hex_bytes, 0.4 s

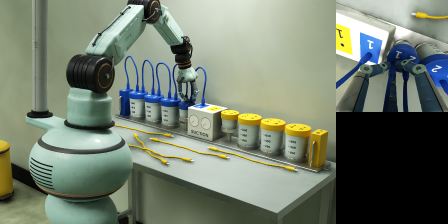R 110 516 2068, 22 98 4, -59 9 80, 11, tips 0 -11 145, 13 9 146, -12 7 146. Base. Camera 676, 0 27 96, 100 0 0

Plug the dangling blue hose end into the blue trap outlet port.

7F17FC7318388058E0A0C8006D181490E88880F70888F80A800800800
